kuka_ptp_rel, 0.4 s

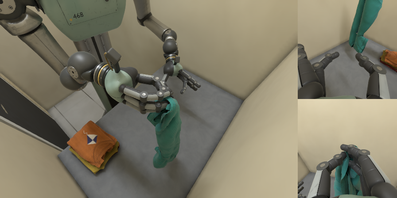R joints 5 -9 -9 132 -30 -49 104, 585 -10 519, 87 50 -3, 50 -87 1, 0, tips 0 -10 144, 23 -7 143, 0 6 149, -23 -4 143. L joints -35 20 10 133 -33 -17 115, 446 184 264, 82 -47 -34, -50 -87 0, 42, tips 0 31 145, 23 -102 129, 0 -29 147, -23 -103 129. Torso joints 907. Base. Camera 721 -136 785, -48 30 -82, 55 83 -2

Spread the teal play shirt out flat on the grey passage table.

R: PTP_REL {A1 0.00, A2 -0.22, A3 -0.33, A4 -0.06, A5 0.46, A6 -0.21, A7 -0.56}
L: PTP_REL {A1 -1.11, A2 9.00, A3 -5.53, A4 0.12, A5 9.87, A6 1.07, A7 2.54}
L: GRIP(42.5)
L: SET_thumb({thumb_x 0.0, thumb_y 0.9, thumb_z 0.0})
